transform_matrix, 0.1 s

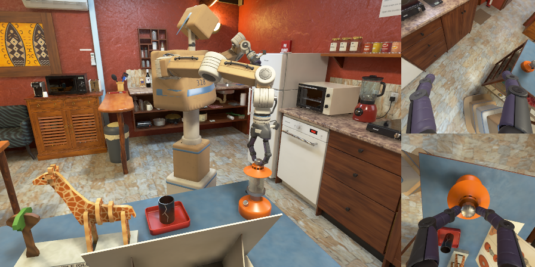R 504 -416 229, -1 1 -100, 80 -60 -1, 26, tips 0 -21 145, 0 21 146. L 365 330 472, 65 -20 -73, -10 -98 18, 126, tips 0 75 146, 0 -74 147. Base. Camera 669 -1259 614, -41 86 -32, 90 43 0
right matrix: 0.604 0.797 -0.007 0.504 0.797 -0.604 0.006 -0.416 0.000 -0.009 -1.000 0.229; gripper: 0.026; thumb: 0.000 -0.021 0.145; index: 0.000 0.021 0.146
left matrix: 0.755 -0.099 0.649 0.365 0.046 -0.978 -0.203 0.330 0.654 0.183 -0.734 0.472; gripper: 0.126; thumb: 0.000 0.075 0.146; index: 0.000 -0.074 0.147
base: 0.000 0.000 0.000

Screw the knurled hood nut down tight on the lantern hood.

right matrix: 0.561 0.828 -0.009 0.504 0.828 -0.561 0.005 -0.416 -0.001 -0.010 -1.000 0.234; gripper: 0.033; thumb: 0.000 -0.027 0.145; index: 0.000 0.027 0.146
left matrix: 0.755 -0.099 0.649 0.364 0.046 -0.978 -0.203 0.330 0.654 0.183 -0.734 0.472
